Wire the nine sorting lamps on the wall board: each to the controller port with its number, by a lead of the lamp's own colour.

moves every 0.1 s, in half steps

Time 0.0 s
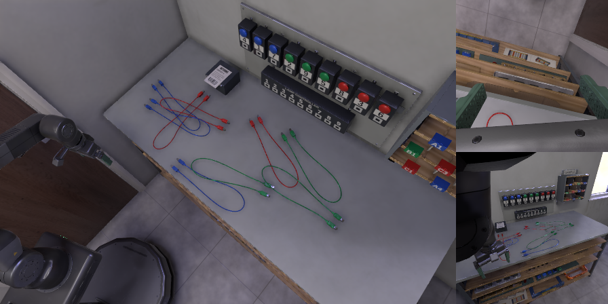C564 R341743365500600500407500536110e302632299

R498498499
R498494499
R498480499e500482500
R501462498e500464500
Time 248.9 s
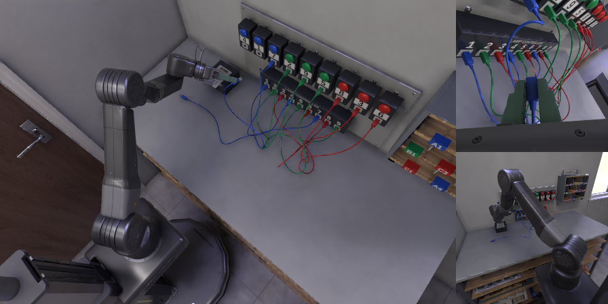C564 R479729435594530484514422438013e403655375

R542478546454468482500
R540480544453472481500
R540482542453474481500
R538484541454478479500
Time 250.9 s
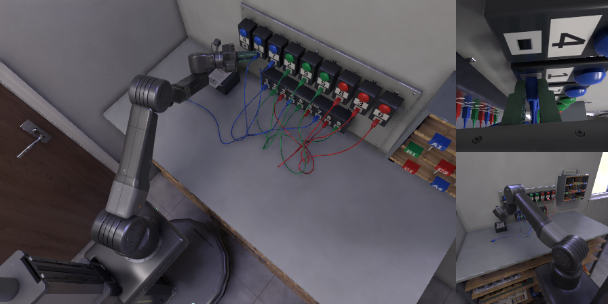C564 R499723459600501504501400501013e417674383

R512498511
hold
hold
R507498505
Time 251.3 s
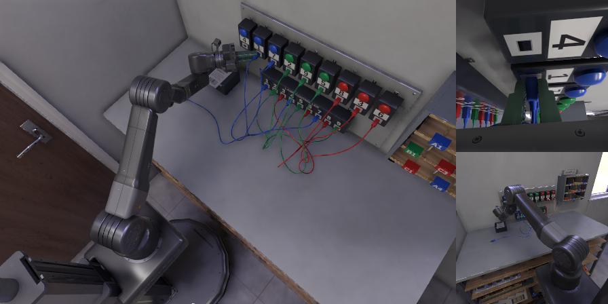C564 R499723459600501504501400501013e418675383

R504498502
R500498497
R499498496
R497498494
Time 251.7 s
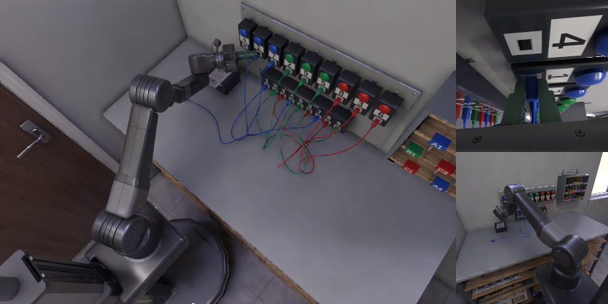C564 R499723458600501505501400501013e418674383

hold
hold
R499498496500500500517
hold
hold
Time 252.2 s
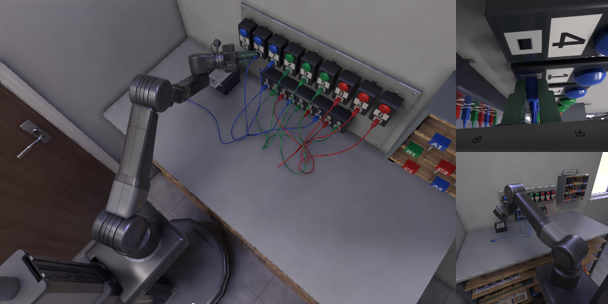C564 R499723458600501506501400501013e418673383

hold
hold
hold
R480498496
R449498495
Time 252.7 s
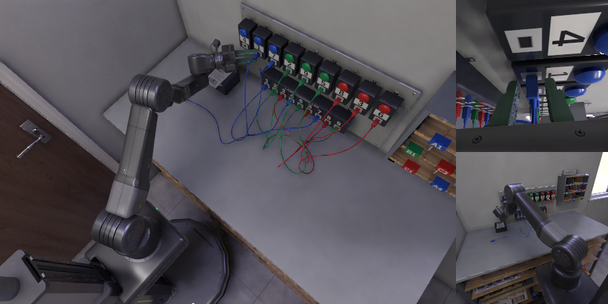C564 R498724458600501506501400501030e417673383

R424498494498496504500
R413498493495488510500
R418500490495476518500
R431504490493466528500
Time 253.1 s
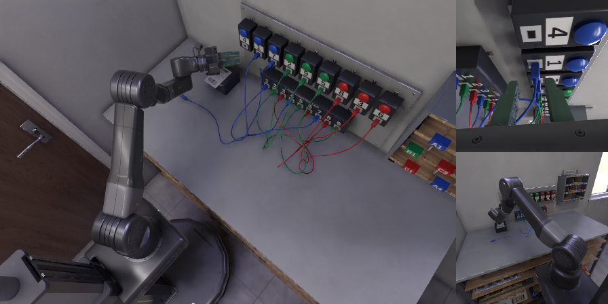C564 R482724458599506513506400503030e407662379

R440512487491460535500
R440518487491458538500
R438526489492458542500
R435532491494460544500
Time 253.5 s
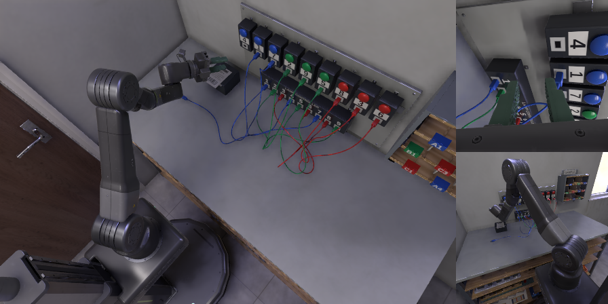C564 R468727455586532540529405515030e404645365

R435538491495462545500
R437542490495464548500
R437546490495466548500
R435548491492466548500
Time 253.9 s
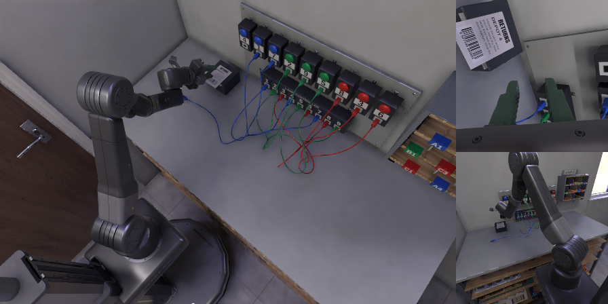C564 R452737453552562560555423532030e406638356

R448542493494472541500
R465526497497482530500
R477518499499488520500e521504497
R482518495496490517500e521506497
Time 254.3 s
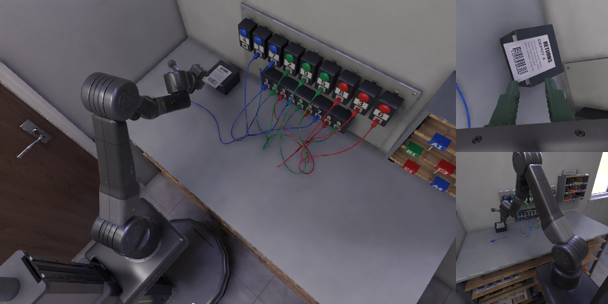C564 R442744453526573563566438544030e410637354

R483520494495490515500e514506504
R482516498496490517500
R473522497496486522500
R459536494494480535500
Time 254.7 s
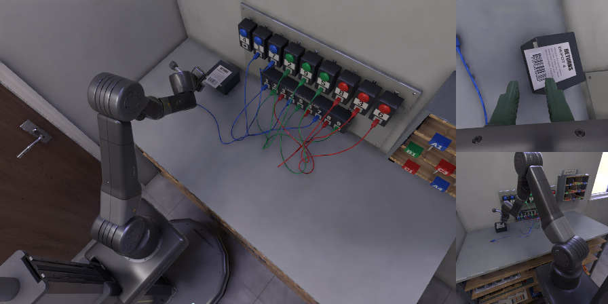C564 R438749452510578562569450552030e412639355

R448548496491474546500
R446550497488470549500
R450548499489470548500
R455542501489472545500
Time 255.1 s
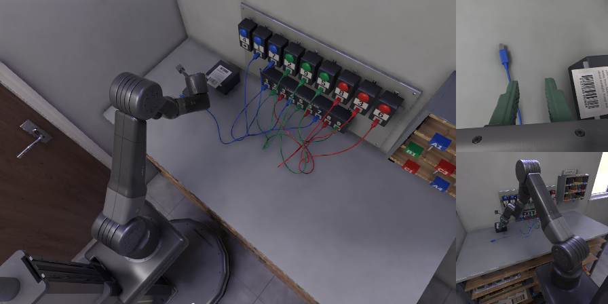C564 R427760452470579554569479569030e421648362

R462536502491474541500
R472528501493478531500
R482518501495484521500
R490506498498492510500
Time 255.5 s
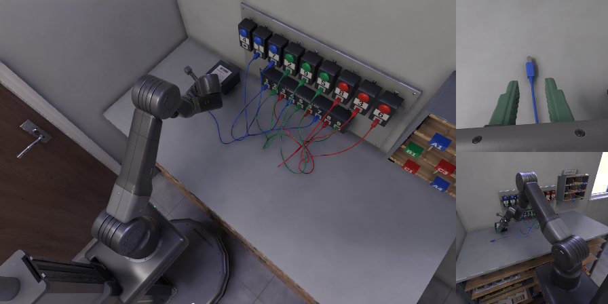C564 R420767453444572542560500580030e428660369

hold
hold
hold
R474530519500498500496
